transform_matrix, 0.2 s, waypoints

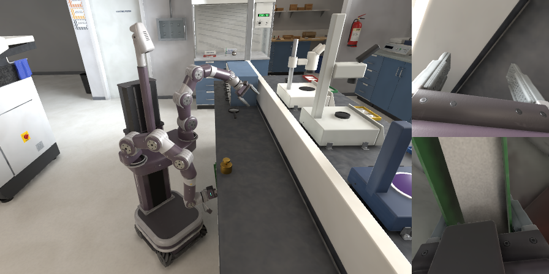R 432 157 636, 45 89 9, 60 -38 70, 72. L 226 635 1014, 52 50 -69, -15 -74 -65, 94. Camera 1099 -621 1536, -64 60 -48, 69 72 -2
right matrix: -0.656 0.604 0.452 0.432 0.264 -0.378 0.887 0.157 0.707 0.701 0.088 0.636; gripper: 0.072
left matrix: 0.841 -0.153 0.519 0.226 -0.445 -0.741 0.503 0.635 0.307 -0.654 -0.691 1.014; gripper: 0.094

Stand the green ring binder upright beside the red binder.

right matrix: -0.559 0.636 0.531 0.453 0.239 -0.490 0.838 0.150 0.794 0.596 0.122 0.647; gripper: 0.062
